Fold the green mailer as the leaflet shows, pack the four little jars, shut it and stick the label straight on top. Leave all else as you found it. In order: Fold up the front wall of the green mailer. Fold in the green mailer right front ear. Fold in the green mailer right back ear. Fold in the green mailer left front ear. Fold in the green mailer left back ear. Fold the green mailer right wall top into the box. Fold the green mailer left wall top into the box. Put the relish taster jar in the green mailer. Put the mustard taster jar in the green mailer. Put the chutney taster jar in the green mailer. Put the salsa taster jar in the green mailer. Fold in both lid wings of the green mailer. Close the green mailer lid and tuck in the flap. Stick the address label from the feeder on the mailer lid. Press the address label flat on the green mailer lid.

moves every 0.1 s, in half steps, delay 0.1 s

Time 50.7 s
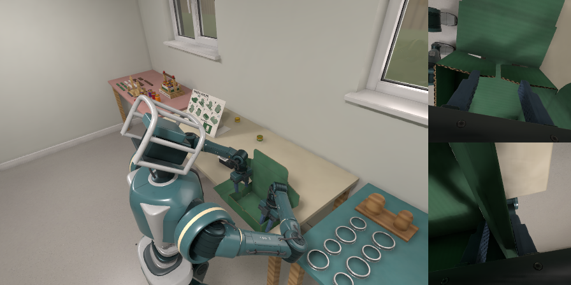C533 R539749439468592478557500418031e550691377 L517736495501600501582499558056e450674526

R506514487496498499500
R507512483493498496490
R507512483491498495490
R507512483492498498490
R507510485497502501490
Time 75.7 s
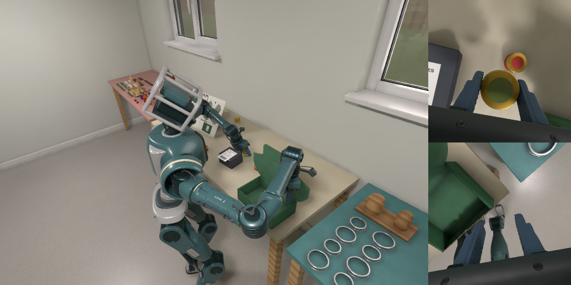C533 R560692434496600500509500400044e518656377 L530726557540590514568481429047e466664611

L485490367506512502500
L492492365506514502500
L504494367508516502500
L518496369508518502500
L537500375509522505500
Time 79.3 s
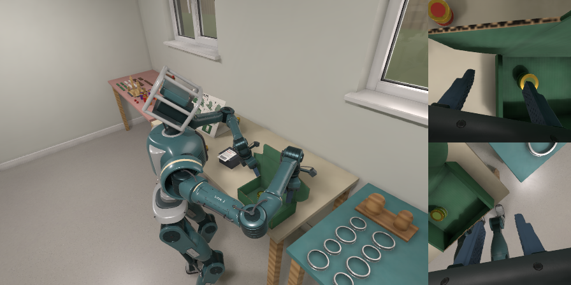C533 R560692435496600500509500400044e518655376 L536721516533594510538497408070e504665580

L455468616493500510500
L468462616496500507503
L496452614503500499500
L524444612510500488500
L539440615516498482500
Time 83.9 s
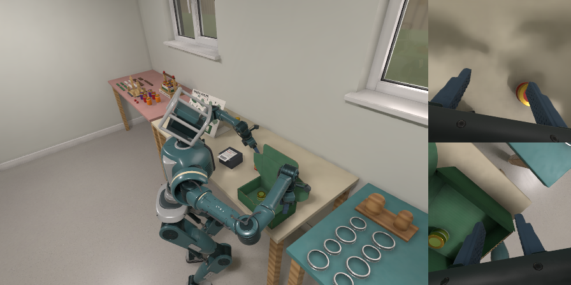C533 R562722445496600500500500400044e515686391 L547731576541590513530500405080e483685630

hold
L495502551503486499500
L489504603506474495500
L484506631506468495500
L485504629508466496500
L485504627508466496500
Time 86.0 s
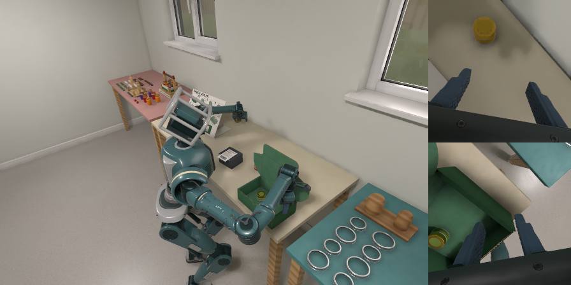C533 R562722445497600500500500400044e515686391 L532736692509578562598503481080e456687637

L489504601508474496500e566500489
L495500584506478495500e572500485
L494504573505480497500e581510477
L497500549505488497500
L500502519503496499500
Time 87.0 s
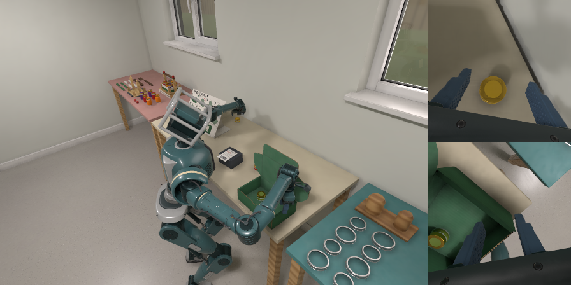C533 R562722445497600500500500400044e515686391 L528737721496574567600500506080e477689632

L494534505
L489558507500500500488
L492570504
L496562501
L500536500
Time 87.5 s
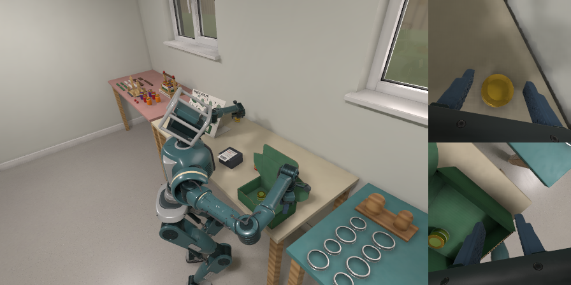C533 R562722445497600500500500400044e515686391 L527747722496574567600500506068e479693631

L500512500
hold
L498500499500500500472
hold
L500500500
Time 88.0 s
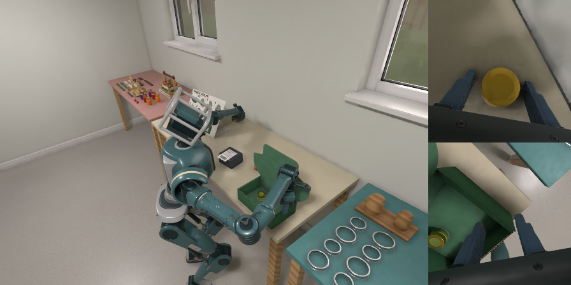C533 R562722445496600500500500400044e515686391 L527751722496574567600500506063e480695630

hold
hold
hold
hold
L500500500500500500490
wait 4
L502460494
L504424487500504500500
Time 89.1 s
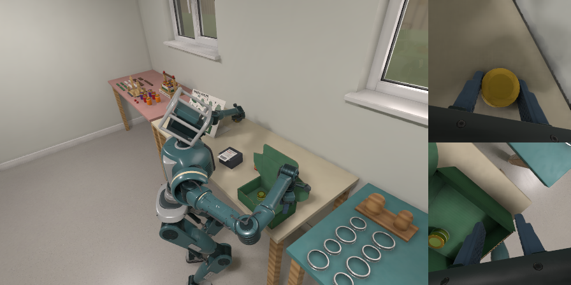C533 R562722445496600500500500400044e515686391 L527751722496574567600500506047e480695630

L505424464500510500500
L508454442500518500500
L512470420500524500500
L515470398500528500500
L519468380500532500500
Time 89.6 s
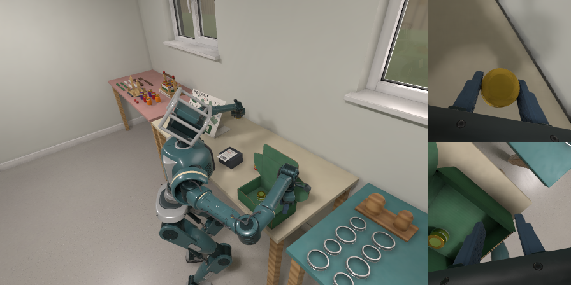C533 R562722446496600500500500400044e515686391 L529738710504574567600500494047e463687636

L519470374500534500500
L519470374497536501500
L519470372497536501500
L519470372498536499500
L519472372500536500500
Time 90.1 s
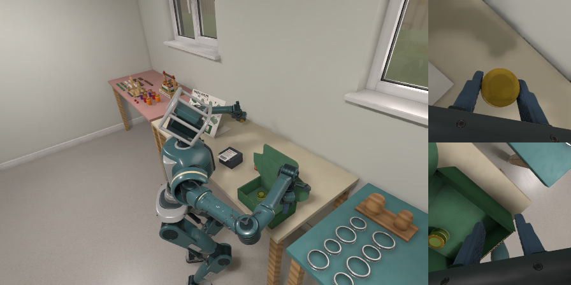C533 R562722445496600500500500400044e515686391 L534729678524574563593500464047e447685637

L521470372499536502500
L522470371497536501500
L522470371497538501500
L520470370498538499500
L520470368500536500500
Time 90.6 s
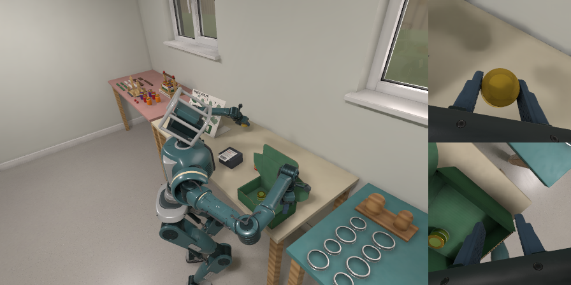C533 R562722445496600500500500400044e515686391 L539721645543574552577500436047e444684637

L522470369500536500500
L522470369500538500500
L520470368497538501500e559492498
L520470368497536501500
L520468368498536499500
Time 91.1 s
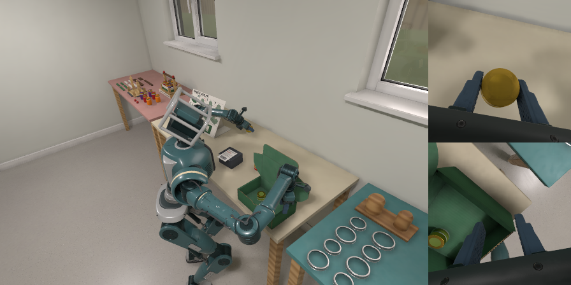C533 R562722446496600500500500400044e515685391 L545712607558574533549500413047e459683637

Re501502498 L520470368500536500500e583482484
L520468370500538500500
L520466370500538500500
L520468370498536499500
L516476394500530500500
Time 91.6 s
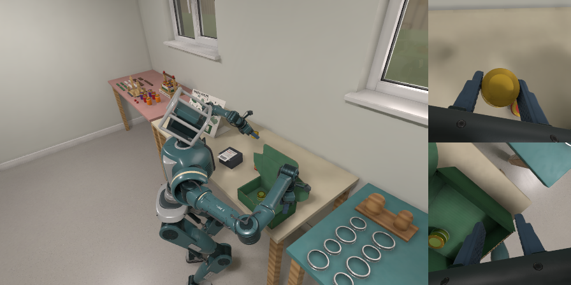C533 R562722445497600500500500400044e515685391 L549705577565574515521500402047e478679632

L507486444500516500500
L500496485
hold
hold
B500498501
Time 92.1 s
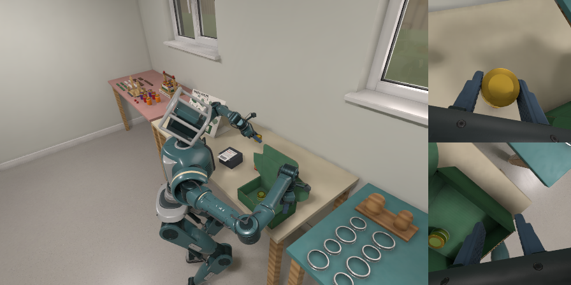C533 R562722446497600500501500400044e515685391 L551702563567574506508500400047e488677627

L500500500 B499493506
B497485513
B496477520
B496471525
B496468527
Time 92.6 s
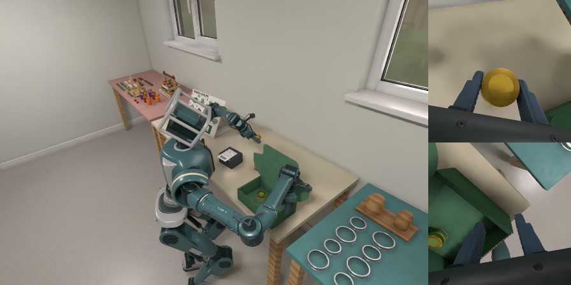C533 R563722444497600500504500400044e518685388 L549702561566574508512500401047e483677623

B496468527
B496472524
B497478520
B498486513
B499493506
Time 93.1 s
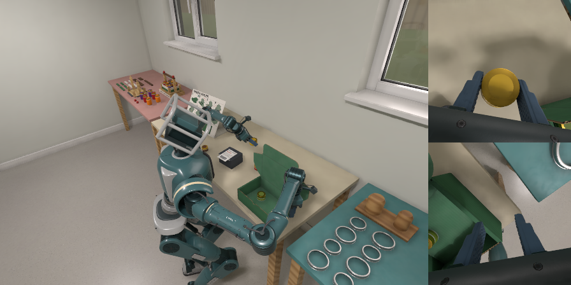C533 R568722440497600500513500401044e527685380 L543702555565574514521500402047e472677611

B499495505
B497489510
B494480517
B492473522
B492469526
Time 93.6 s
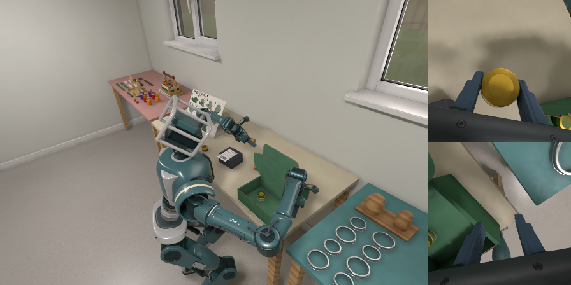C533 R569722439497600499516500401044e531685377 L540702553565574516524500403047e467677606

B492468527
B492470526
B493474521
B495481516
B498490508
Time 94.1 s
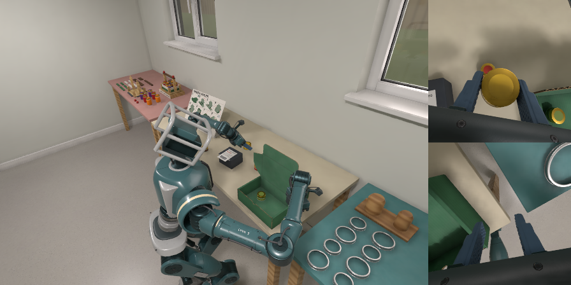C533 R572722434497600499525500403044e539685370 L532702545563574522533500406047e455677591

B499496505
B496493508
B492484516
B489475523
B488469527
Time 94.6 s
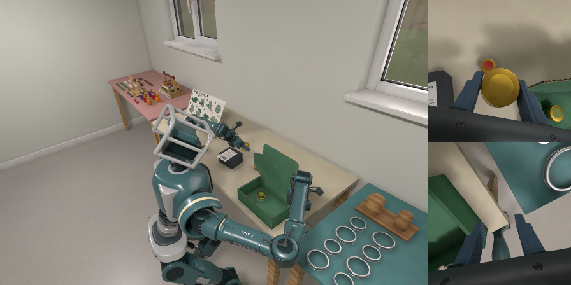C533 R572722433497600499529500404044e543685368 L529702543562574524536500407047e450677586

B487468528
B488470527
B490475523
B493482517
B496491509
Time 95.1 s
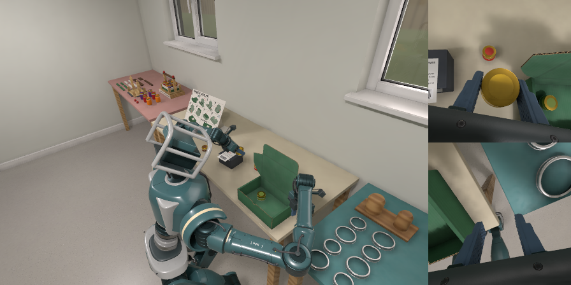C533 R574722429497600499538500407044e550685361 L520701534560574530545500411047e437677570

B497495505
B494491509
B489482518
B485474525
B483470529
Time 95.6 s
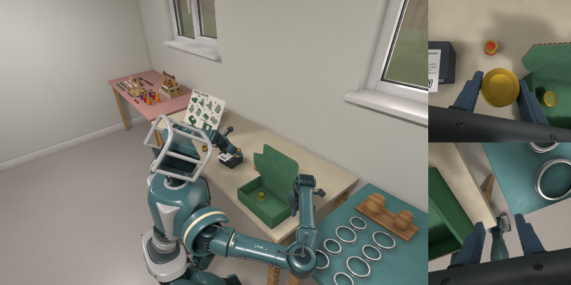C533 R574722428497600498542500409044e553685359 L516702530558574533549500413047e432677562

B483469530
B484472527
B487478521
B492487513
hold
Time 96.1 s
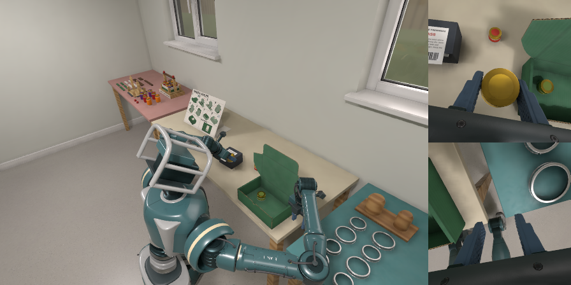C533 R574722424497600498550500414044e560685353 L506701520555574538557500418047e419677544

hold
hold
hold
hold
hold
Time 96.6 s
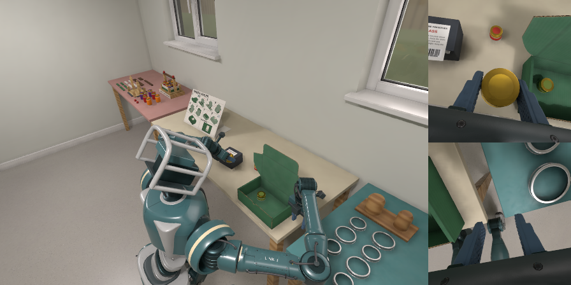C533 R574722424497600498551500414044e560685353 L505702519555574539558500418047e418677543

L537516470
L572530439
L592540422
L589538423
L587538423
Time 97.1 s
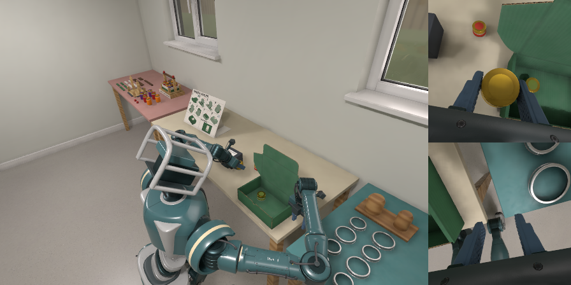C533 R574722424497600498551500414044e560685353 L519708508554575539558501418047e436678541

L589538423
L589538423
L588538425499502497500
L587540424
L588538425
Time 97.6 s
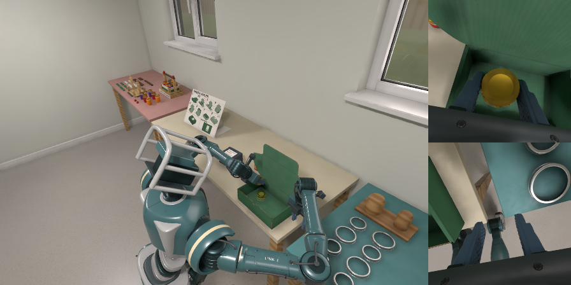C533 R574722424497600498551500414044e560685353 L543718488555574539558500418047e465681528

L589538423500502500500
L583534430
L552522455
L520508483
L502500501
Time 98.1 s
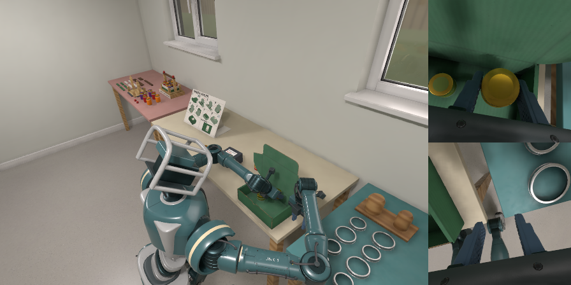C533 R574722424497600498551500414044e560685353 L561726473554574539557501418047e484684509

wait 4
L499498502
hold
hold
hold
L500540500
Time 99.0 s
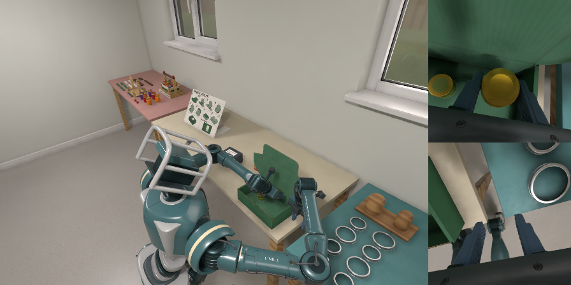C533 R574722424497600498551500414044e560685353 L561726473555574538557500418047e483684509

L499582502
L499606502
L500596500
L501566498e497542495
L501534498
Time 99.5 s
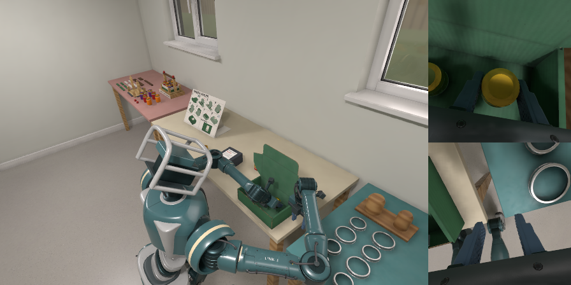C533 R574722424497600498551500414044e560685353 L561744474555574539557501418047e483694508

L500516500
L500514500500500500515
hold
hold
hold
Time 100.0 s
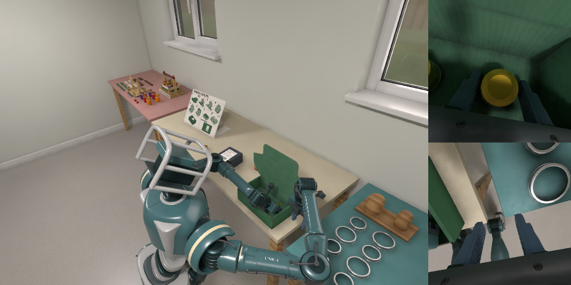C533 R574722424497600498551500414044e560685353 L561750474555574538557500418058e483698508

hold
hold
L500446500
L499396502
L496384505
L489410513
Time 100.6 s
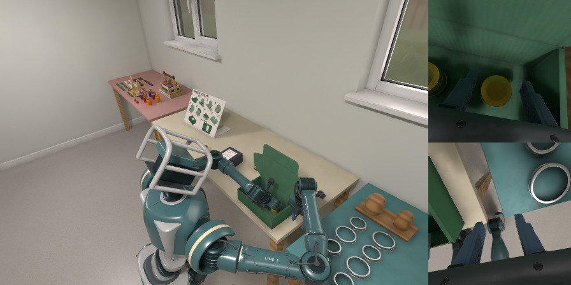C533 R574722424497600498551500414044e560685353 L561740473555574538557500418062e483692509

L478442537498498499500
L462470561496496499503
L445490588494494498500
L434498603494492498500e415506582
L428502609494490498500e402510580
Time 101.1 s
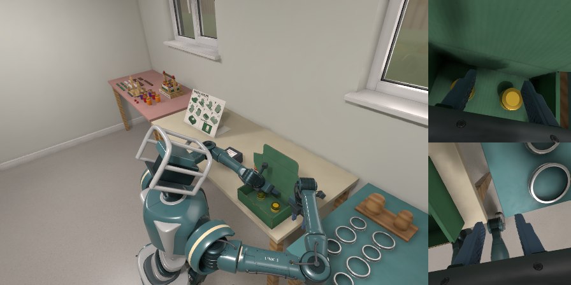C533 R574722424497600498551500414044e560685353 L553726485555575538559498419065e474684520

L427504611494490500504e396508572
L429502612492488500500e390502562
L429502612491488501500e390502551
L429500612492488504500e389504541
L427504611492488504504e390502530
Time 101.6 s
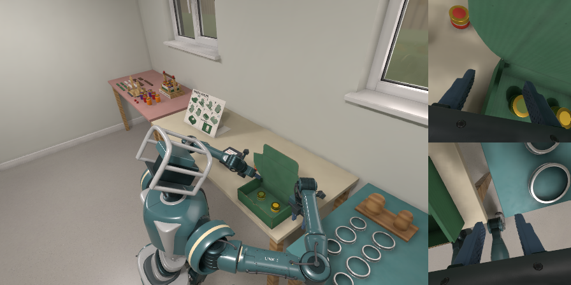C533 R574722424497600498551500414044e560685353 L534726514552577537566492425069e446686538

L427504611492486504500
L427506613492484506500
L429504612490484505500
L427506611490484505505
L427506611491484508500
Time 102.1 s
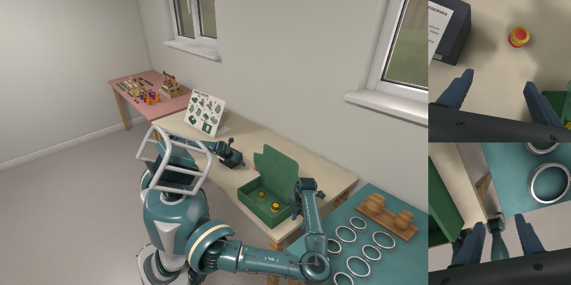C533 R574722424497600498551500414044e560685353 L515727543544582537575489435073e419686543

L427506613491484508500
L427508611491484510500
L425510611491484510500
L425512611491482510500
L425514611491482510500
